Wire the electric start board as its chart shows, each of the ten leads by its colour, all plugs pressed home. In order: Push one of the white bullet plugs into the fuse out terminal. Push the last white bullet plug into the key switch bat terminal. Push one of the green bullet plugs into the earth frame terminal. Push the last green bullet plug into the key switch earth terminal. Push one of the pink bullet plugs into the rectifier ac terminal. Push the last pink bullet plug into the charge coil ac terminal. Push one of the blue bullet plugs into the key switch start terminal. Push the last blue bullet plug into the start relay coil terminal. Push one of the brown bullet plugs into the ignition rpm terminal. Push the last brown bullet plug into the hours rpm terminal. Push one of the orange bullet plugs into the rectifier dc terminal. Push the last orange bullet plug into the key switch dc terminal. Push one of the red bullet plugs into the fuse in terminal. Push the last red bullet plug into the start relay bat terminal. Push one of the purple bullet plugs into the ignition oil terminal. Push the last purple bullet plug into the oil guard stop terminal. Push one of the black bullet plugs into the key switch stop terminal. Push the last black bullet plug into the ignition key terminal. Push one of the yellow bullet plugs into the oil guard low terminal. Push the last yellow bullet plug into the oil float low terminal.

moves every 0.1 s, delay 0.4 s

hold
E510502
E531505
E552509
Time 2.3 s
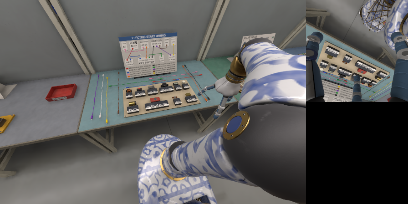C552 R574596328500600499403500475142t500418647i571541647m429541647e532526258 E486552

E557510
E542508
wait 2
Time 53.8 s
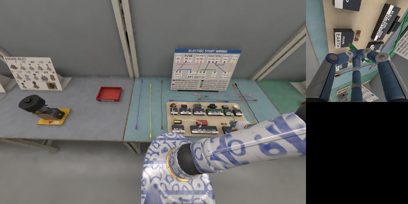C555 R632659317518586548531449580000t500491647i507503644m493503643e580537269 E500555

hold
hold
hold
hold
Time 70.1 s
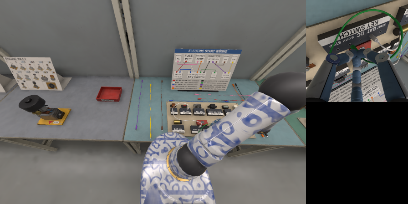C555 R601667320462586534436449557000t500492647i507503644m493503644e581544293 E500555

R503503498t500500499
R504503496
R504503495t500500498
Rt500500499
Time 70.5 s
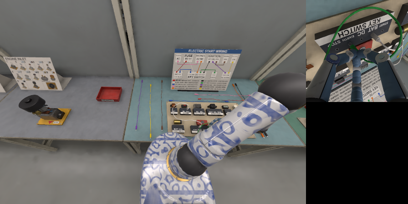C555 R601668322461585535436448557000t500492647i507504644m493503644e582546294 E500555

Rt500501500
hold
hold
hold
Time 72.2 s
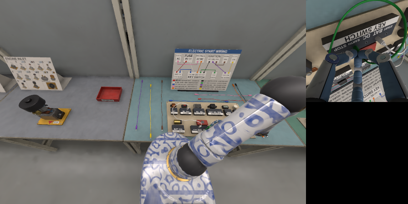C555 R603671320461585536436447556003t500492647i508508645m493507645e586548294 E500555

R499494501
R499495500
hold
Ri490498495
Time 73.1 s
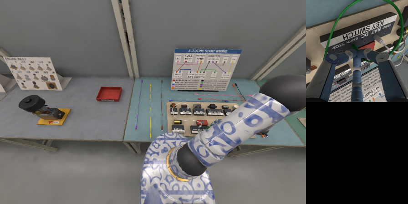C555 R602669320462585535436448557000t500491647i508503644m494503644e584546294 E500555

Ri504503501m494503502
Ri499500502m500500502
Ri497499502
Ri497499502
hold
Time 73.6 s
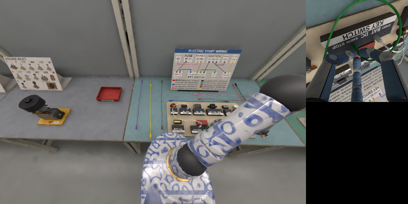C555 R602669320462585535436448557010t500492647i514507643m487507644e584546294 E500555

hold
hold
R501496499
R502491498
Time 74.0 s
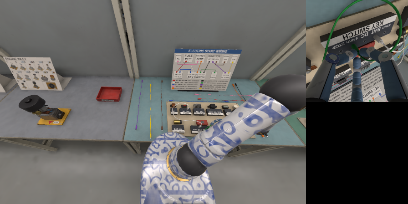C555 R602669320462585535436448557008t500492647i512507647m487507646e584546294 E500555

R504483498
R506476503500500499500
R504475521500497495500e479487504
R500478540500494490500
R496483553499490484500
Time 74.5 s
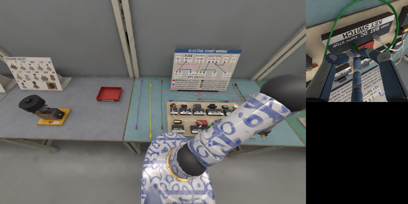C555 R603665319462586535436448557008t500492647i512507647m488507646e582544292 E500555

R494487557499487479500
R493489559498486477500
R493489559497485476500
R494489556497487479500
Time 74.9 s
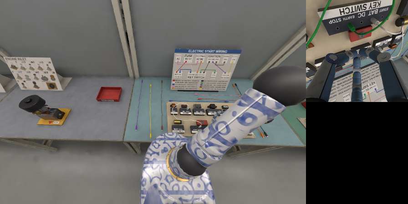C555 R604656333471591531425459551008t500492647i512507647m488507646e571539295 E500555

R494491551497489483500
R496494537498493488500
R498496523499496493500
R499498510
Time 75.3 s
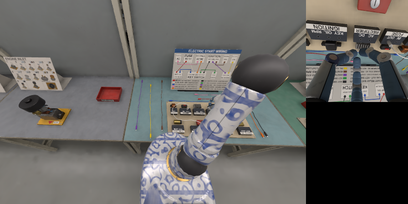C555 R602652358496597524407488534008t500492647i512507647m488507646e558537302 E500555

R500499503
R500500500
hold
B500499500
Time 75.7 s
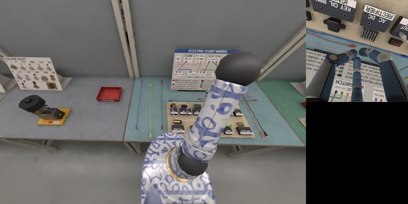C555 R601650369506597522404500527008t500492647i512507647m488507646e553539308 E500555

B500496500
B500489500
B500481500
B499473501
B499467501
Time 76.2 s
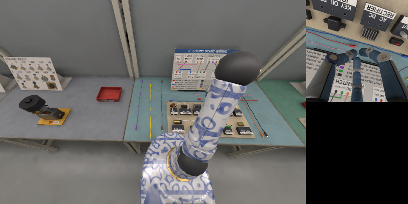C555 R601650369506597522404500527008t500492647i512507647m488507646e554539308 E500555

B499461501
B499455501
B499451501
B499447501
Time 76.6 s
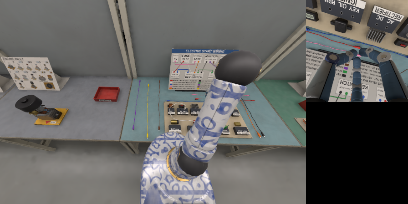C555 R601650369506597522404500527008t500492647i512507647m488507646e555539308 E500555

B499445501
B499445501
B498445501
B498448501
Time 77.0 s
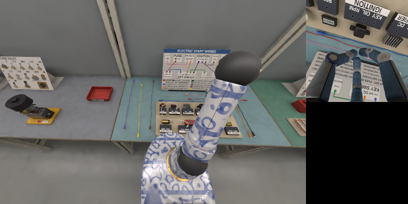C555 R601650369506597522404500527008t500492647i512507647m488507646e554539308 E500555

B499450501
B499453501
B499459501
B499465500
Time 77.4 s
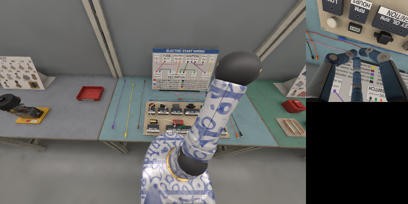C555 R601650369506597522404499527008t500492647i512507647m488507646e556539308 E500555

B499472500
B500478501
B500486501
hold
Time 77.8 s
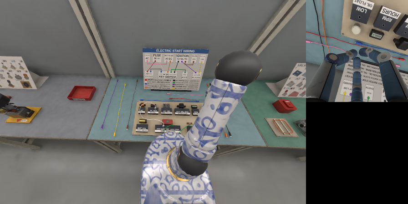C555 R601650369506597522404499527008t500492647i512507647m488507646e555539308 E500555

hold
hold
hold
hold
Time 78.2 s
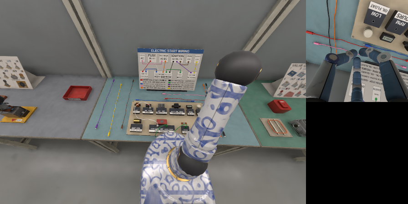C555 R601650369506597522404499527008t500492647i512507647m488507646e553539308 E500555

hold
R502501506
R504502513499499498500
R506505523497494491500
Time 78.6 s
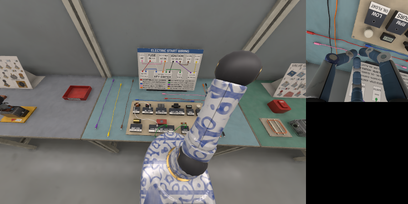C555 R601650369506597522404499527008t500492647i512507647m488507646e553539308 E500555

R507506532494490484500
R508507538491486479500
R508507539489484475500
R508506538488485476500
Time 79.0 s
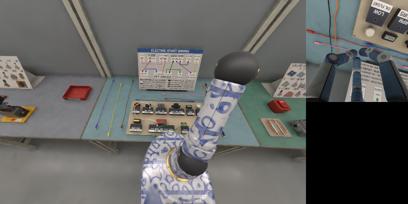C555 R603651374510597520403505524008t500492647i512507647m488507646e552542312 E500555

R507505535489487479500
R506504526492491485500
R504503517496495491500
R502502509498498496500
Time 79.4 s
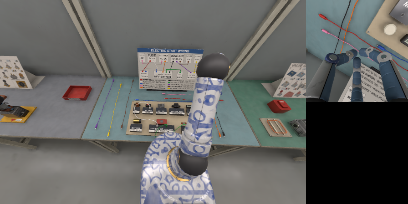C555 R606654388534593512406534503008t500492646i512507647m488507646e542554327 E500555

hold
hold
hold
R505502501
